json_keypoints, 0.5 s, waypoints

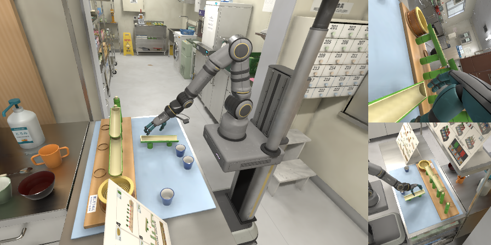R 448 -63 103, 29 -31 -91, 89 43 14, 65, tips 12 0 104, 18 78 105, 3 78 105. Base. Camera 534 706 651, -25 -81 -54, -97 25 6
{"arm": {"points": [413.9, -26.6, 212.1, 410.5, -81.7, 97.3, 486.5, -45.3, 109.1], "thumb": [12.2, 0.1, 104.3], "index": [18.0, 77.7, 105.3], "middle": [3.1, 77.7, 105.3]}, "base": [0.0, 0.0, 0.000]}

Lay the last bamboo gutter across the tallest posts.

{"arm": {"points": [370.1, -47.4, 198.2, 418.9, -98.8, 92.5, 451.9, -21.2, 104.2], "thumb": [12.3, 0.6, 104.3], "index": [18.0, 77.2, 105.3], "middle": [3.1, 77.3, 105.3]}, "base": [0.2, 0.2, 0.000]}
